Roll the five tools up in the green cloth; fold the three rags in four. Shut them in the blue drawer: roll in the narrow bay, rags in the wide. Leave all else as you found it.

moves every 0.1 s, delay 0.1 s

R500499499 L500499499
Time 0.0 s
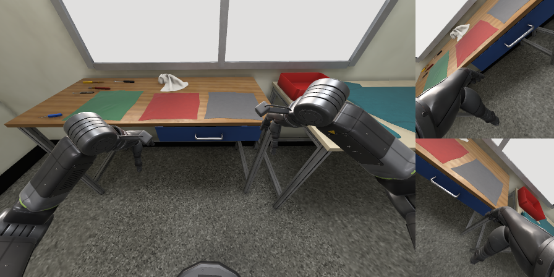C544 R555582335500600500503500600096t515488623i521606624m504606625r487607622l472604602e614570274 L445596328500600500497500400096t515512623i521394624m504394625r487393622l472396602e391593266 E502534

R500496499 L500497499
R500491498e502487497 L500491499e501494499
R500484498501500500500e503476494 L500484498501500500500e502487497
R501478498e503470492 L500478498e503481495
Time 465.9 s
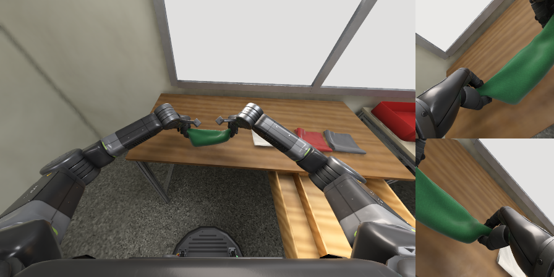C549 R532625366500600501488499599001t514532625i521547625m505550627r487547622l473579609e595593291 L476625365500600501479501402001t516465625i524450626m505448627r487452622l473451609e407585294 E500549

R500494499l500499500 L500494498
Rl500499500
Rt504528490
Rl500499500
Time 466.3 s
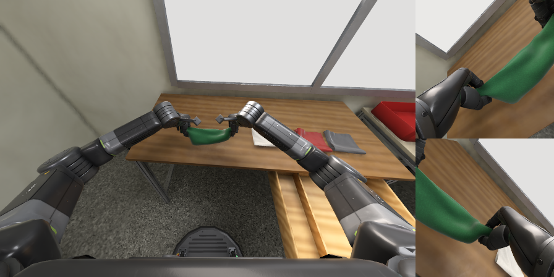C549 R532623366500600501488499599001t513532625i518547624m505550627r487547622l473578609e595592292 L476623365500600501479501402001t516465625i524450626m505448627r487452622l473451609e407585294 E500549

Rl500499500
hold
Rl500499500
Rl500499500
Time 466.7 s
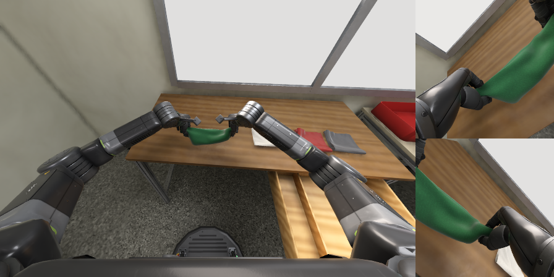C549 R532623366500600501488499599001t513532625i517547624m505550627r487547622l472577609e595592292 L476623365500600501479501402001t516465625i524450626m505448627r487452622l473451609e407585294 E500549

B500501496
Rl500499500 B500502494
Rl500499500 B500502495
hold
Rl500499500 B500500499
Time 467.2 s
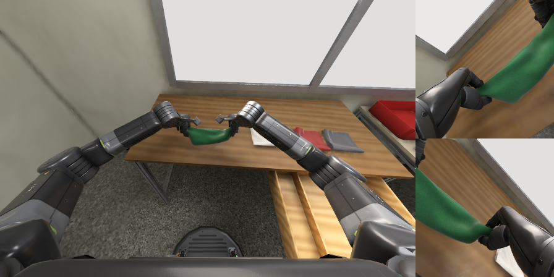C549 R532623366500600501488499599001t513532625i517547624m505550627r487547622l472576609e595592292 L476623365500600501479501402001t516465625i524450626m505448627r487452622l473451609e407585294 E500549

Rl500499500
B500500498
Rl500499500 B501501497
Rl500499500 B501501497
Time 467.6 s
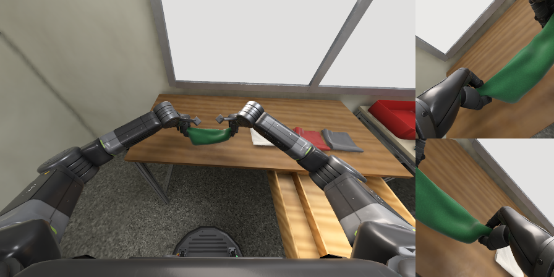C549 R532623366500600501488499599001t513532625i517547624m505550627r487547622l472575609e595592292 L476623365500600501479501402001t516465625i524450626m505448627r487452622l473451609e407585294 E500549

B500501496
Rl500499500 B500501496
Rl500499500 B500501495
B500502495
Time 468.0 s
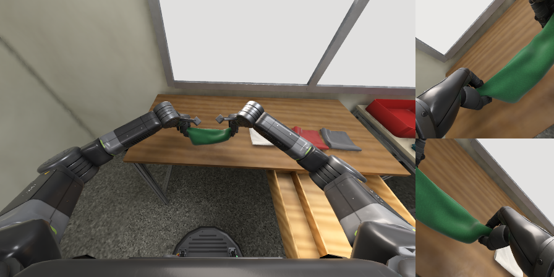C549 R532623366500600501488499599001t513532625i517547624m505550627r487547622l472574609e595592291 L476623365500600501479501402001t516465625i524450626m505448627r487452622l473451609e407585294 E500549

Rl500498500 B500502494
B500502494
B500502493
Rl501498500 B501502493
